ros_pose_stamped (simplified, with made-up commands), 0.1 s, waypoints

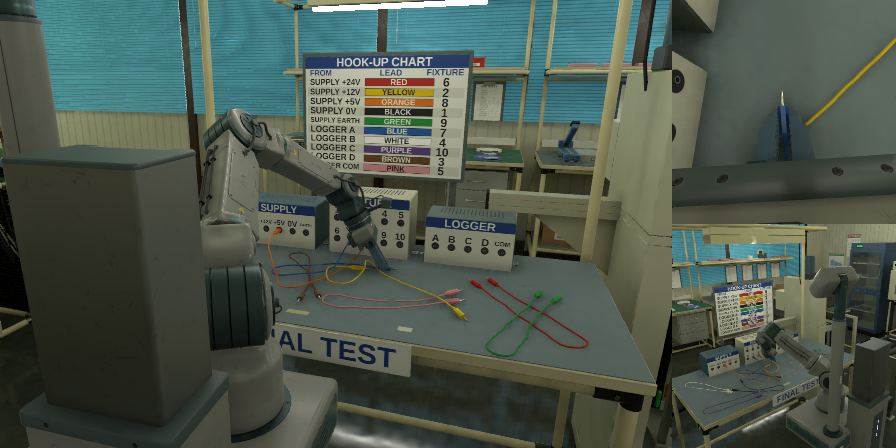R 667 -111 16, 8 -48 -87, -99 -16 -1, 10. Base. Camera -499 -311 466, 93 26 -28, 27 -96 0
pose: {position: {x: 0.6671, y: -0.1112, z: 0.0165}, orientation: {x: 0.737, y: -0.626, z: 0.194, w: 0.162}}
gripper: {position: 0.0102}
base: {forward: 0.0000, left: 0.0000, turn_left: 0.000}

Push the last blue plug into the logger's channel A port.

pose: {position: {x: 0.6671, y: -0.1112, z: 0.0234}, orientation: {x: 0.739, y: -0.625, z: 0.194, w: 0.161}}
gripper: {position: 0.0002}
base: {forward: 0.0003, left: 0.0000, turn_left: 0.000}
